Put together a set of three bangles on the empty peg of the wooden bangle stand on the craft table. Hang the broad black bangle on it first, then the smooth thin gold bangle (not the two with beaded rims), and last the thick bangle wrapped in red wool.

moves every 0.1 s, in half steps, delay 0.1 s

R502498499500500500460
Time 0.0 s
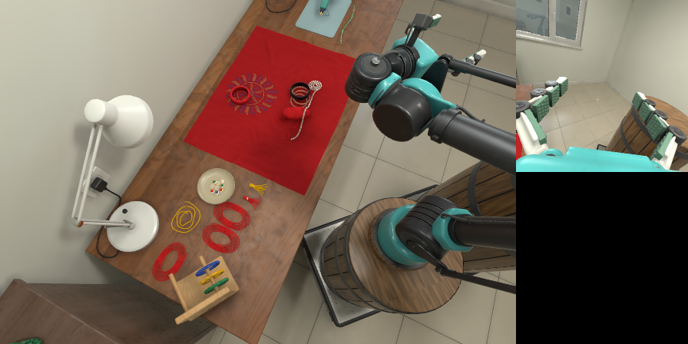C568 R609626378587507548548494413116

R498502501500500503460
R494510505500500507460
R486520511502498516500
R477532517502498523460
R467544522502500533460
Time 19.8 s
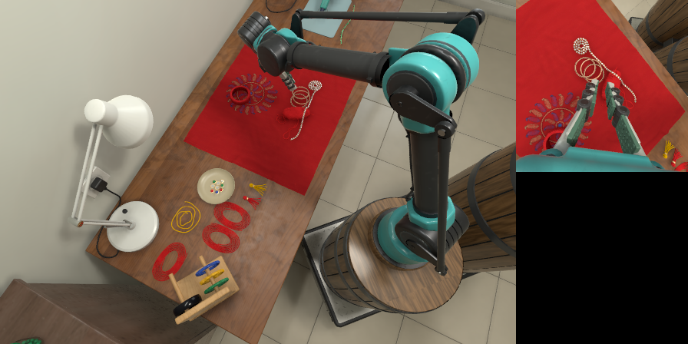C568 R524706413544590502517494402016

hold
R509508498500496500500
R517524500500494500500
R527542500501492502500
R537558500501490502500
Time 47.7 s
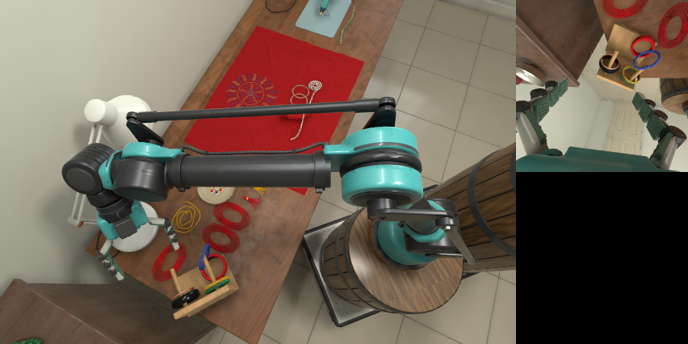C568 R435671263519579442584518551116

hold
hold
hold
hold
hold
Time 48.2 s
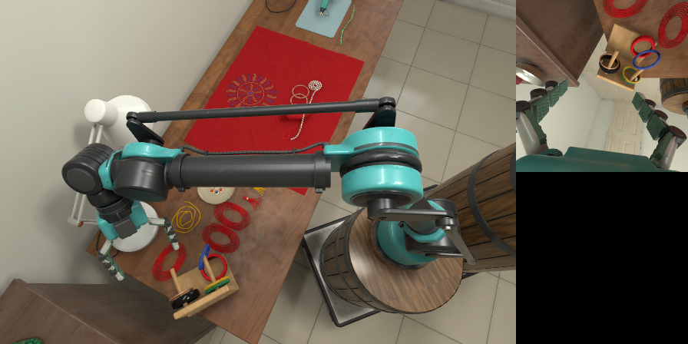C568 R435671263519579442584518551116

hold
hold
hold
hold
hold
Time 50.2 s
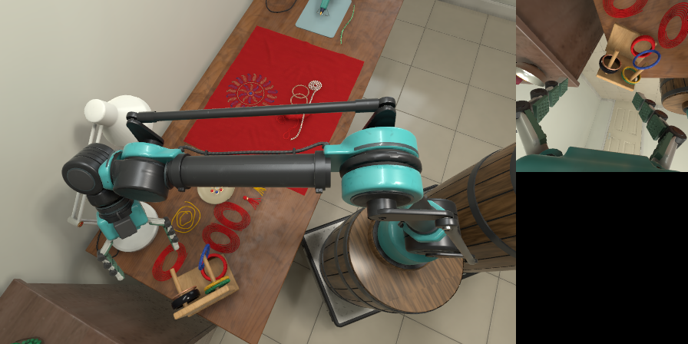C568 R435671263519579442584518551116

hold
R512510509504502499460
R520524520509502498460
R529538533513504498460
R539550543518506497500
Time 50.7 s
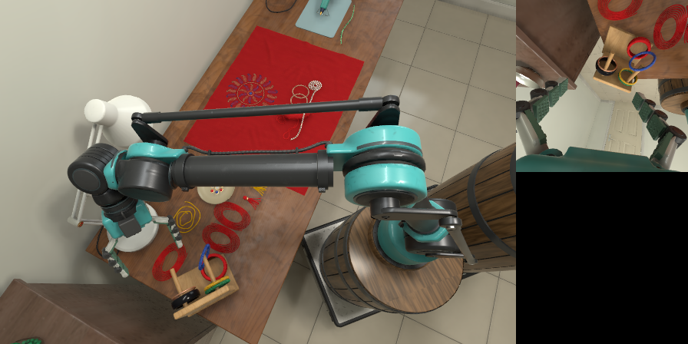C568 R437674265519581444585516551116

R544558550519506496500
R544560550519506496460
R543558548519506496460
R541558542519504496460
R532556523515502497460
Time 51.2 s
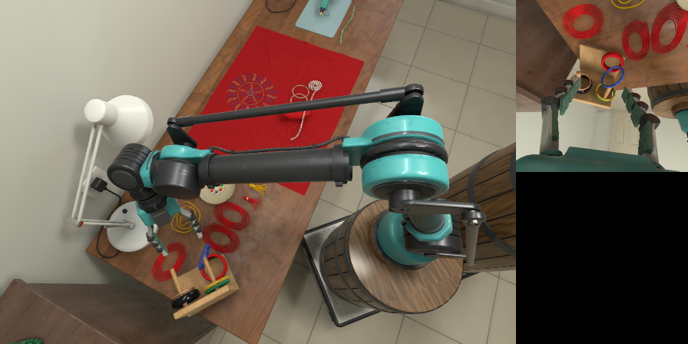C568 R447690278519588456588505547074

R522552503509502498469
R516536488
R512518479
R512506476
R514500475
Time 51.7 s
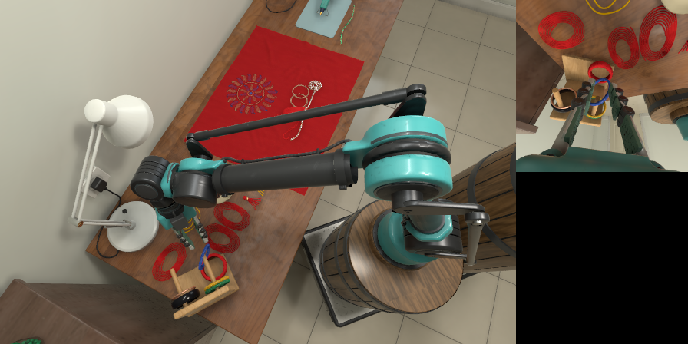C568 R453703279519591462589500546028

R515496477
R515496477
R514496475
R514496475
R515496477
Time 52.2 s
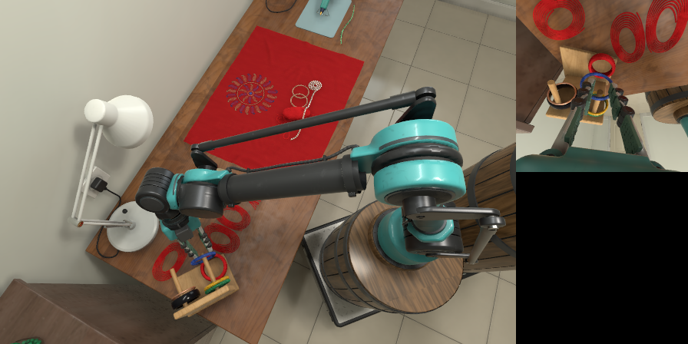C568 R456703273519591463589500546028

R513496478
R512496479
R510498483
R500496503
R488494524
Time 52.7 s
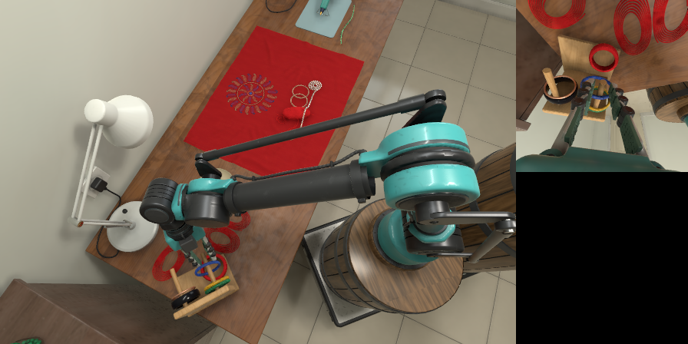C568 R459703267519591463589500546028

R479492543
R478490551500502500500
R484494549498512501500
R491500539494526502500
R505504526492538503500
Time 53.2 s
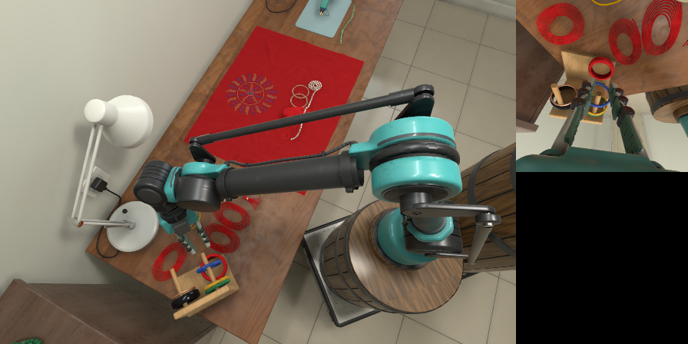C568 R454702278518590461591501542028

R513506515490546503500
R519508509487548502500
R520510510486550501500
R520508510484550499500
R517506510483546500500
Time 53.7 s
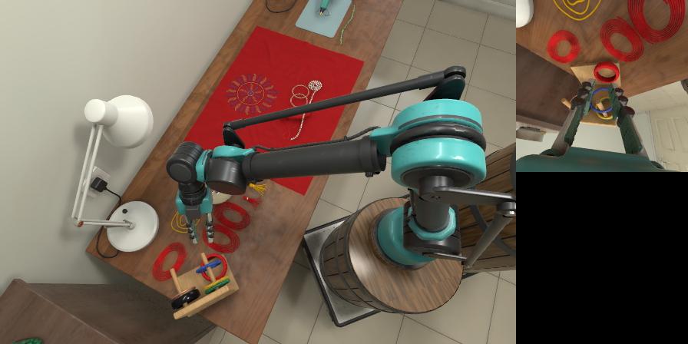C568 R457705283497585448600504501028

R513506508486538501500
R511504504489528498500
R508502504493518498500
R505500504497510500500
R504498499497506500500
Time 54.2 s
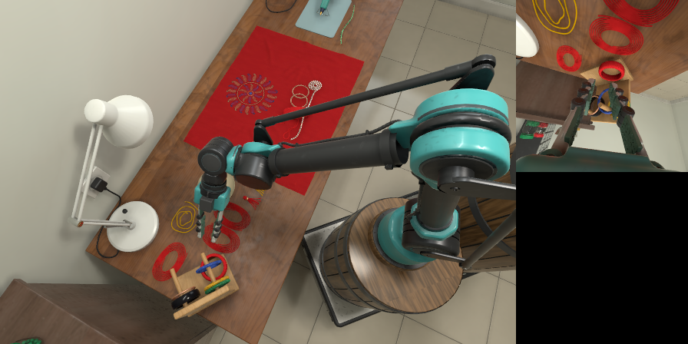C568 R460707285480579442595501468028

R503498498497506500500
hold
hold
hold
R498506491
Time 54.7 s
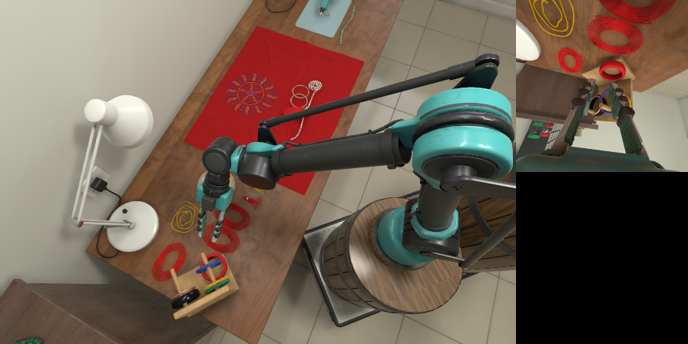C568 R460707285477578441593500464028

R494518482
R489534468
R486544461498500501500
R484550455
R483550453
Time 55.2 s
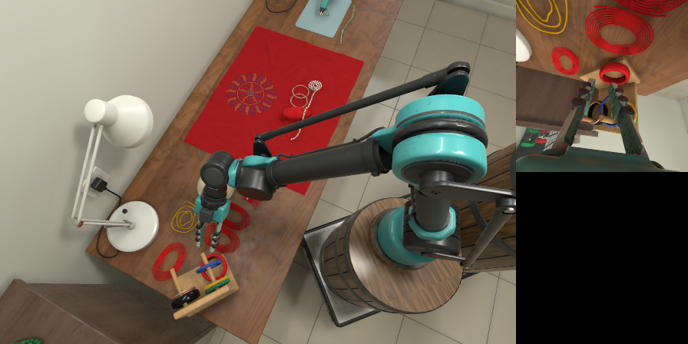C568 R457716278477577440593500464028

R485546459
R488540467
R492530476
R497522482
R498516487
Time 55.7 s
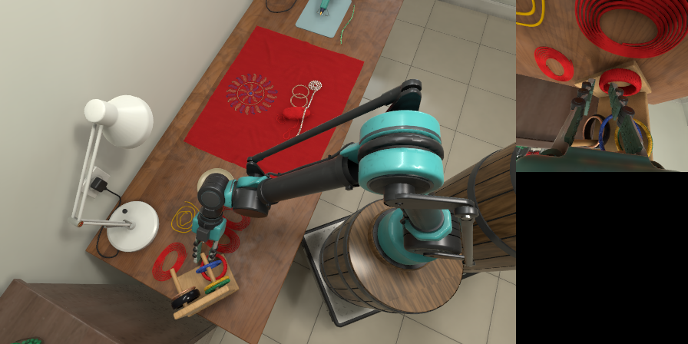C568 R453728269477577440593500464028

R498512491
R499504496
R500498497
R502496499498500501481
hold
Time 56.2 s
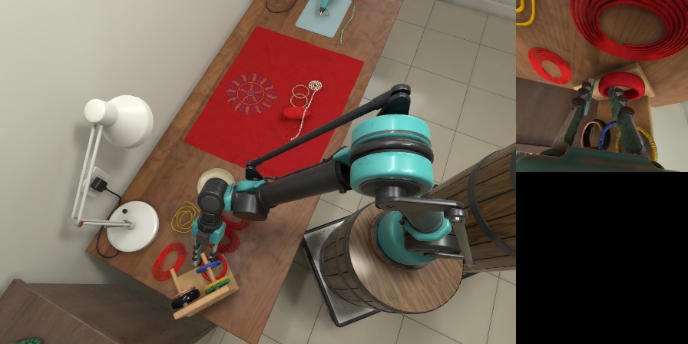C568 R453731267477577440593500465028

R502498499
hold
hold
hold
hold
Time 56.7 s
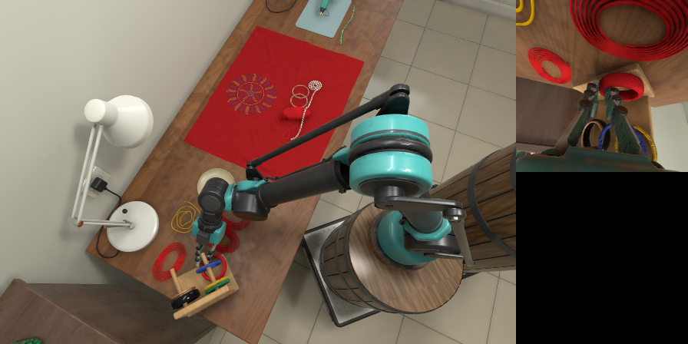C568 R453731267477576440593500464012

hold
R503494500
R505486506
R503476515
R494476532
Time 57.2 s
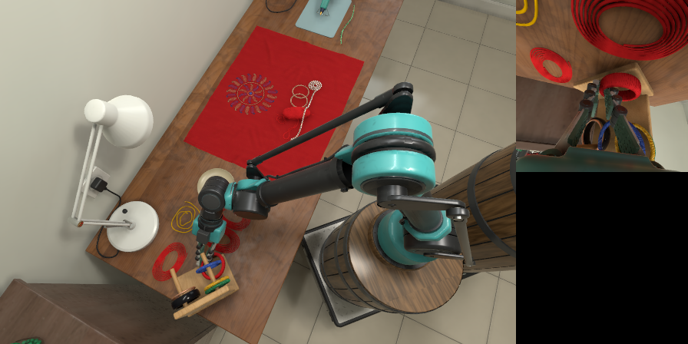C568 R453729268477576440593500464011

R483480547
R474480556
R473476555
R477464547
R483454537
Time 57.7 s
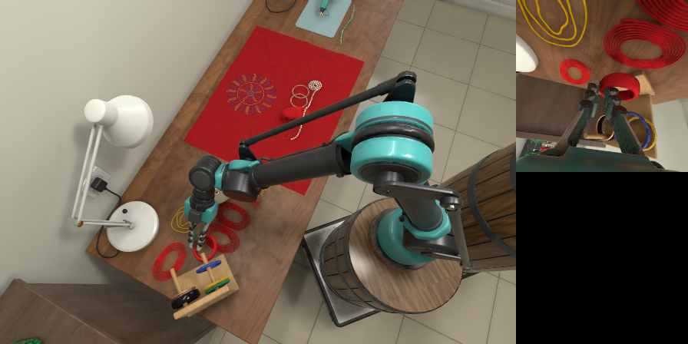C568 R447723282477576440594500465010

R489462523
R496476511
R498488504500500500500
R501494502
R502496499
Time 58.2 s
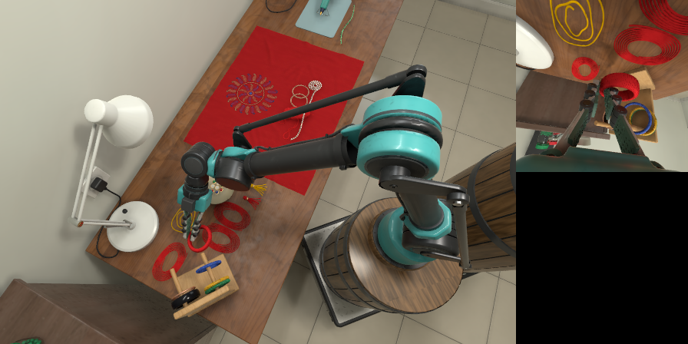C568 R445717287477577440594500465010

hold
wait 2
R500496500499502498500
R497494500496506495500
R494492499494510489500
R493490500492512486500
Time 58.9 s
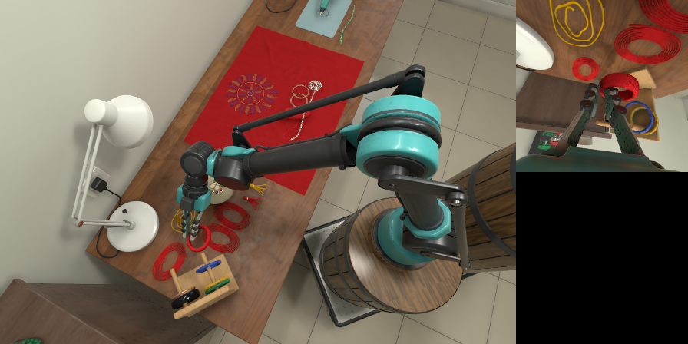C568 R444717287477576439593498463010

R488488501486518481500
R483486500481526474500
R480484500479530468500
R480482500477532465500
R486482498476532463500
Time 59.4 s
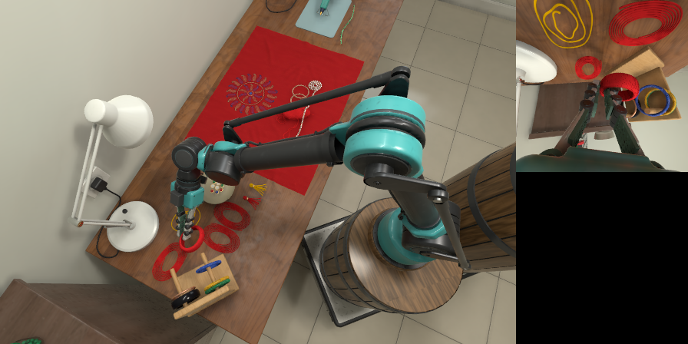C568 R440714287481572433580472447010

R494482495477532462500
R501484492477532462500
R504486489477530462500
R509486488478528459500
R511486487478528457500
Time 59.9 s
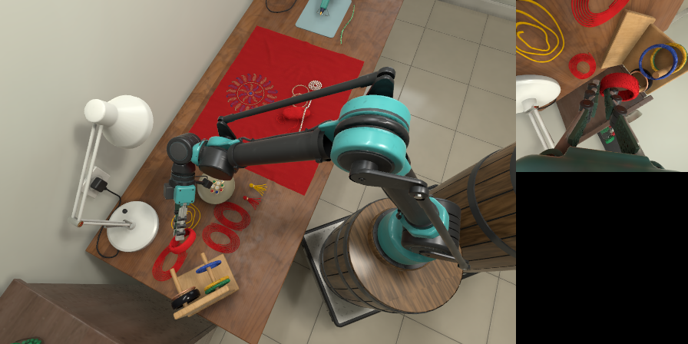C568 R438710286483562424545436438010

R511486484478526457500
R513486483478524457500
R512486486478524457500
R512486489480522455500
R511486487481520457500
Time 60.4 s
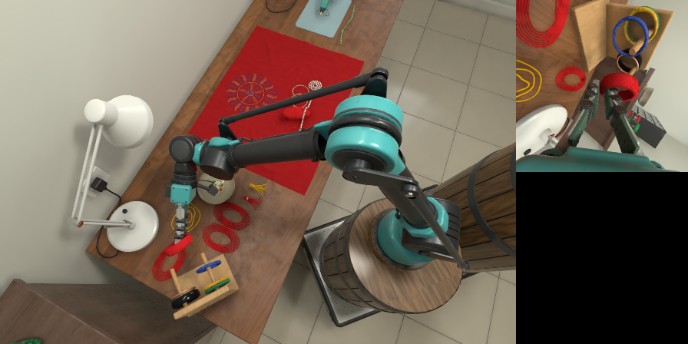C568 R441707282487552415498415448010

R511486487482518459500
R512488489486514463500
R508490491487512469500
R507492492490508480500
R505494496494504489500
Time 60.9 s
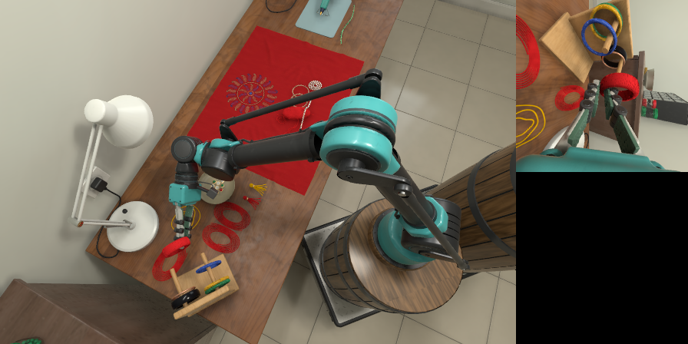C568 R443705279490542410459416465010

R503494498498502494500
R503494498499500496500
R503496498498500497500
hold
hold
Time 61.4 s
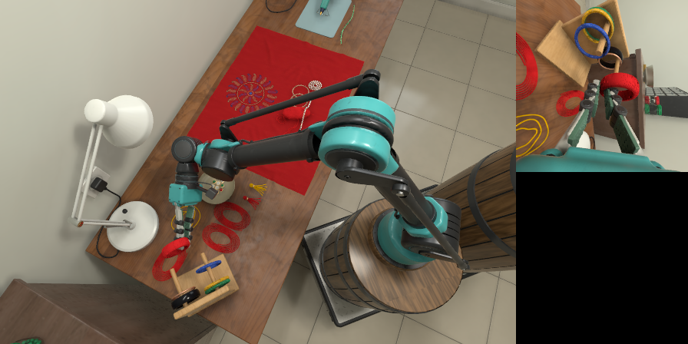C568 R443704279491540409452418468010

hold
R498504491
R494512482501500502500
R491518477
R491522472
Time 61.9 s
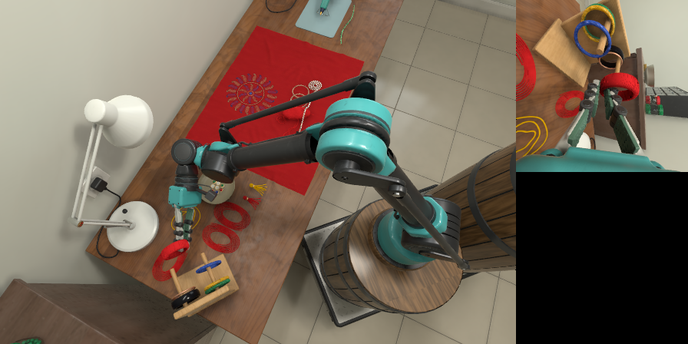C568 R442706277491540409452418469010

R493520470
R497516470
R508510467501498502500
R516502464
R517498463503496500500
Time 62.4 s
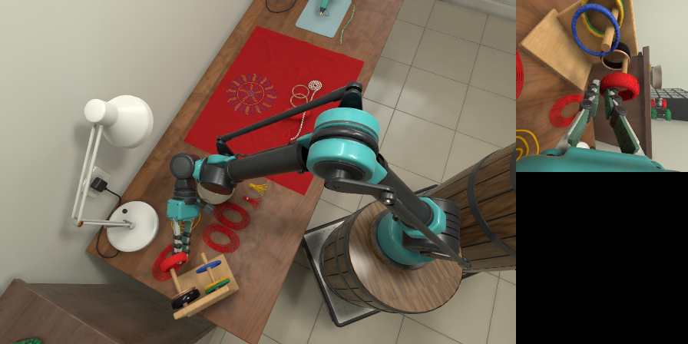C568 R441711269492540409453418468010

R517498463
R517498463501496502500
R518498464501496502500
R515504469
R509508478500498500500
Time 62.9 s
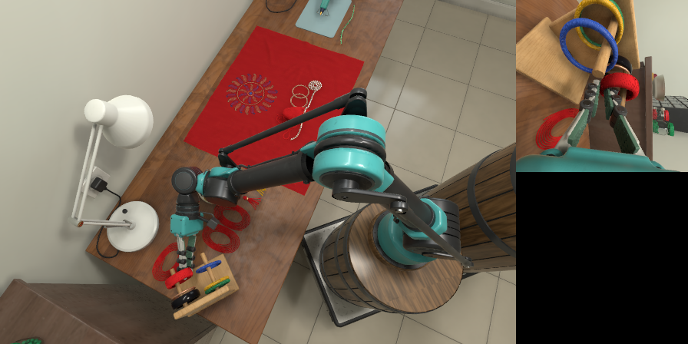C568 R445712259494542409454418465010

R502510489
R500510493
R499506496
hold
hold
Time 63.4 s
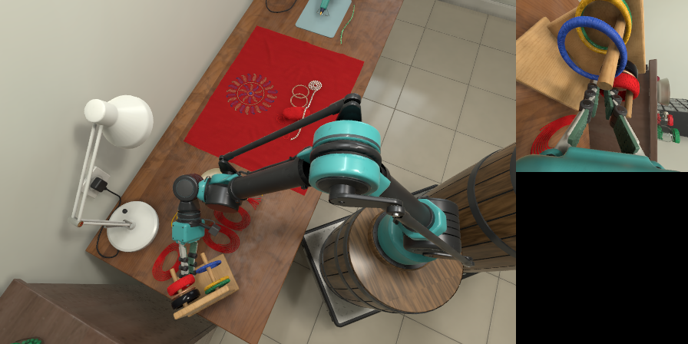C568 R446715256495542409455418465010

hold
R502496499500500500515
hold
hold
hold
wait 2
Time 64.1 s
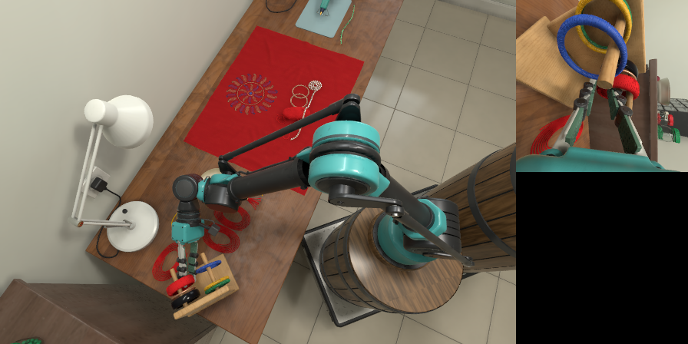C568 R446715256495542409455418465025

R503500500
R504506505
R502504513
R498498524
R494494529
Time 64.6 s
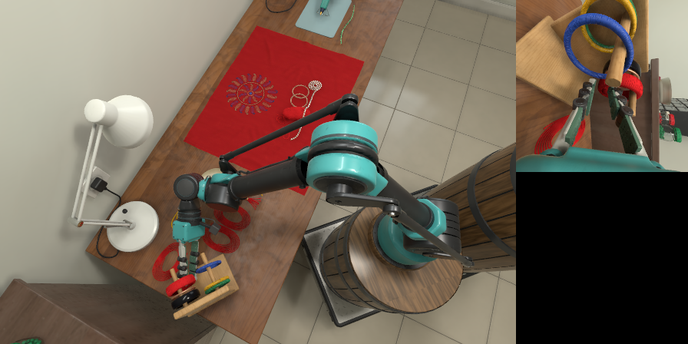C568 R446716257495542409455418465025

R493492530
R493492525
R496494518
R498494511
R499496506
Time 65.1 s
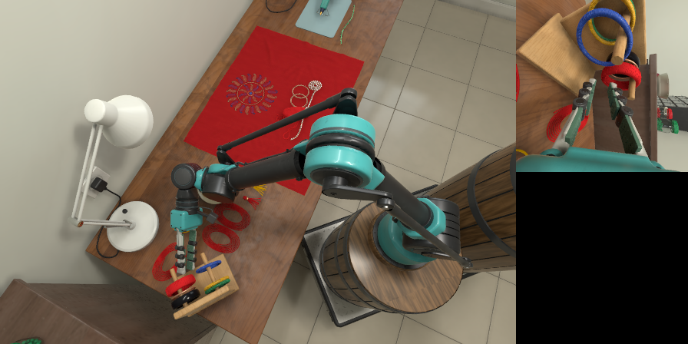C568 R444716264495542409455418465025

hold
hold
hold
R499492513
R497486530
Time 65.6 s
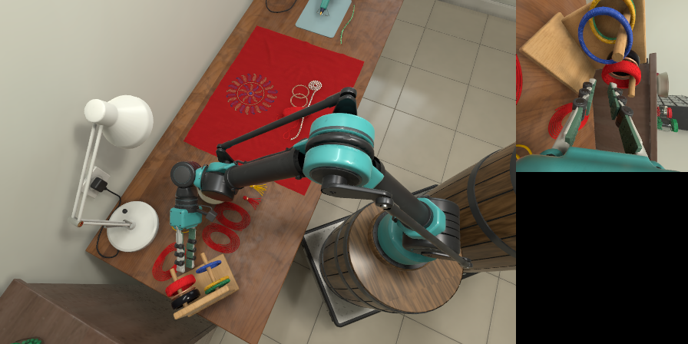C568 R443715266495542409455418465025

R494480546
R496472555500500500540
R511464549500500500540
R528456539500500500540
R543444535500500500540
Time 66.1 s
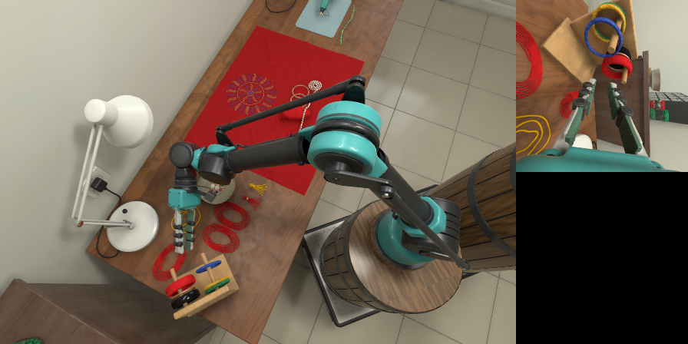C568 R444709278496542409454418465025

R550436538500500500540
R548440534500500500540
R540452528500500500540
R529466519500500500540
R518478511500500500540
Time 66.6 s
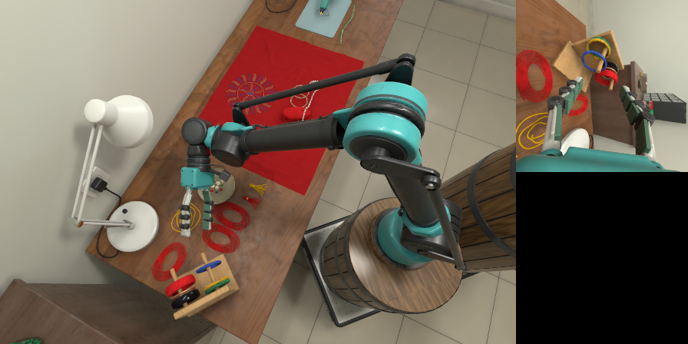C568 R455694288495542409454418465079

R508488504500500500530
hold
hold
hold
hold
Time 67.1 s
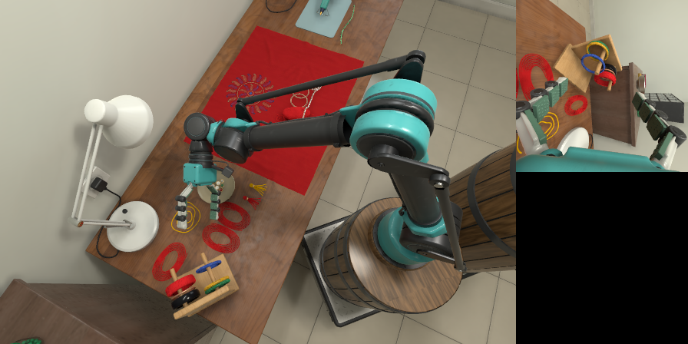C568 R456693289495542409454418465116

hold
hold
hold
hold
hold
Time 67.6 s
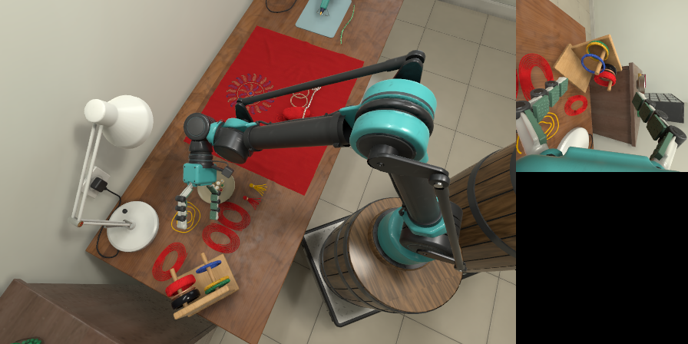C568 R456693289495542409454418465116

done
